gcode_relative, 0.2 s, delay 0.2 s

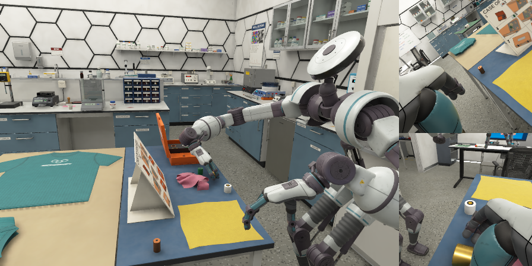R 602 -215 835, -49 -3 -87, -6 100 0, 62, tips 21 17 153, 30 99 154, 6 99 155. L 590 442 970, 18 -3 -98, -97 14 -18, 119, tips 22 14 152, 30 -130 154, 6 -130 154. Base. Camera 931 1057 1445, -18 -94 -28, -98 18 3

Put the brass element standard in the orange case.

T1 G91 G1 X0.4 Y-0.2 Z-0.1 A-0.2 B2.3 C-0.1 S61.9
